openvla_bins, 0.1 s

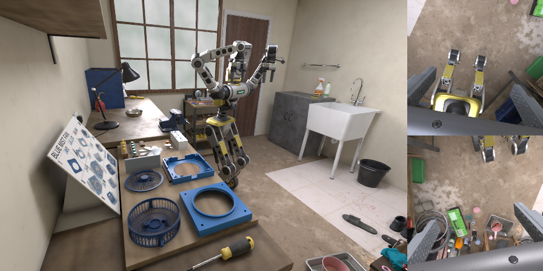R 229 -370 1309, -3 93 36, 69 -24 68, 110. L 464 -397 1397, -3 93 36, -69 24 -68, 110. Base. Camera 514, 3 -93 -36

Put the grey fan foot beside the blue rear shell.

128 128 128 128 128 128 255 128 128 128 128 128 128 255 139 128 120
